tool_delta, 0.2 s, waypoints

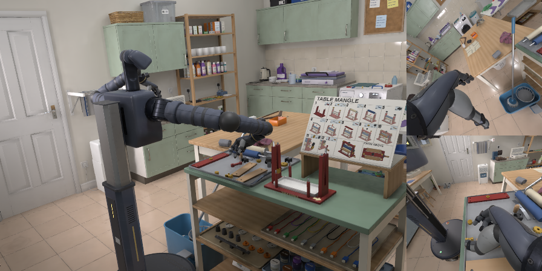R 112 566 1659, -61 75 -26, -37 2 93, 26, tips 15 19 124, 15 75 125, 6 44 74, -10 40 66, -22 39 59. L -360 312 2192, 0 100 1, -72 0 -70, 96, tips 15 12 123, 21 -106 124, 4 -106 125, -13 -107 122, -28 -104 102. Base. Camera 701, -2 26 97, 100 8 0

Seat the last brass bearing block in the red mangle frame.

R491504522511501486499t500500500i500500500m500500500r500500500l500500500 L500500500 B500500500
